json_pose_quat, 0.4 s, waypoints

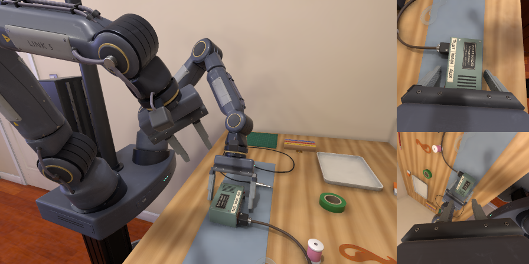R 422 -173 234, 22 43 -88, -76 -48 -43, 42. L 462 -53 25, 1 -54 -84, -100 -2 0, 104. Base. Camera 580 -518 413, -37 86 -35, 92 38 -5
{"right": {"position": [0.422, -0.173, 0.234], "rotation": [0.249, -0.860, 0.445, -0.001], "gripper": 0.042}, "left": {"position": [0.462, -0.053, 0.025], "rotation": [0.199, 0.684, -0.672, 0.200], "gripper": 0.104}, "base": [0.000, 0.000, 0.000]}

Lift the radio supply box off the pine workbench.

{"right": {"position": [0.423, -0.173, 0.234], "rotation": [0.249, -0.859, 0.447, -0.001]}, "left": {"rotation": [0.199, 0.685, -0.671, 0.201], "gripper": 0.064}, "base": [0.001, 0.000, 0.000]}
